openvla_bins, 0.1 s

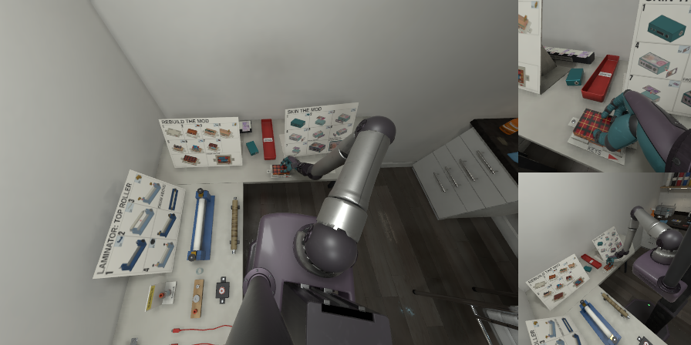R 137 -29 1026, -57 38 73, -4 -90 43, 15, tips 18 25 124, 16 66 125, 6 44 75, -10 40 66, -21 40 59. Base. Camera 1770, 0 -45 -89

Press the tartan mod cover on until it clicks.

128 129 129 128 128 128 0 128 131 128 129 126 128 128 128 127 128 128 127 128 128 127 128 128 128
